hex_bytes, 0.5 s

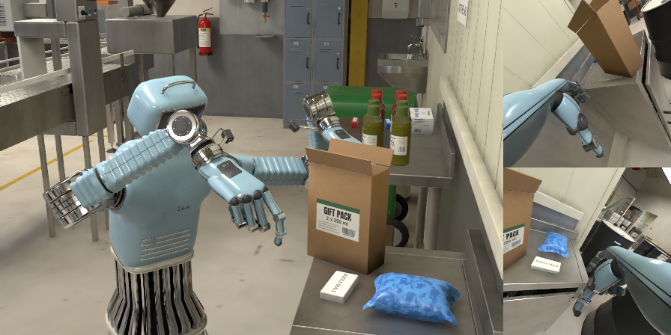R 9 472 1080, 9 98 15, 69 4 -72, 53, tips 16 35 127, 16 140 127, 7 69 82, -9 63 72, -21 61 63. L 250 528 1500, 0 100 0, -52 0 85, 108, tips 16 -23 126, 25 -155 127, 7 -155 127, -11 -156 122, -28 -156 103. Camera 618, 0 30 95, 100 1 0

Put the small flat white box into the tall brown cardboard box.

A69C969B1884A594F98F37FF82A7FA8008108008027FA8008027FF7F38078007FF801800800800800800000800800800800800800800800800800800800800800800
